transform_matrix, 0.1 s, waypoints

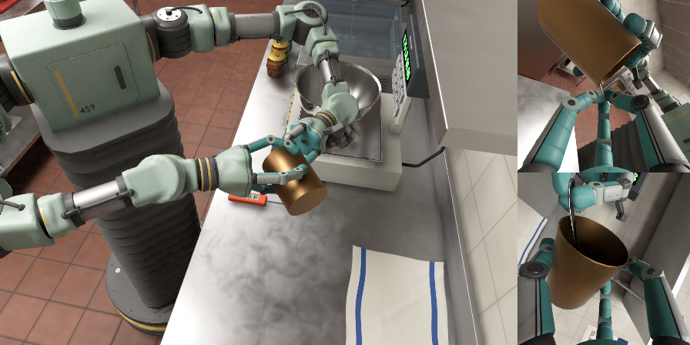R 547 231 400, 31 94 -16, 13 12 98, 73, tips 0 -82 147, 22 15 148, -20 15 147. L 477 251 330, 27 -96 -1, -20 -6 98, 0, tips 0 9 146, 5 -3 145, -6 -3 146. Camera 896 -75 912, -55 36 -76, 55 84 0
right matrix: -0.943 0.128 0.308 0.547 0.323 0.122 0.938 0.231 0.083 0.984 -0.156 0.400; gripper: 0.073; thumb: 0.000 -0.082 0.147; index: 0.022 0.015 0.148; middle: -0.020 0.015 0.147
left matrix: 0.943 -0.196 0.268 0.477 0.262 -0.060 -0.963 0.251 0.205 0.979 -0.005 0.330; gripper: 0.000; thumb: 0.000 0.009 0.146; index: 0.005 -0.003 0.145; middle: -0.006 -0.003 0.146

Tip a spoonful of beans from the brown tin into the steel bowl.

right matrix: -0.937 0.178 0.300 0.550 0.323 0.118 0.939 0.231 0.132 0.977 -0.168 0.399; gripper: 0.059; thumb: 0.000 -0.065 0.152; index: 0.016 0.004 0.144; middle: -0.016 0.004 0.144
left matrix: 0.925 -0.266 0.270 0.466 0.266 -0.051 -0.963 0.253 0.270 0.963 0.023 0.329; gripper: 0.016; thumb: 0.000 -0.010 0.135; index: -0.018 0.010 0.128; middle: 0.016 0.010 0.128
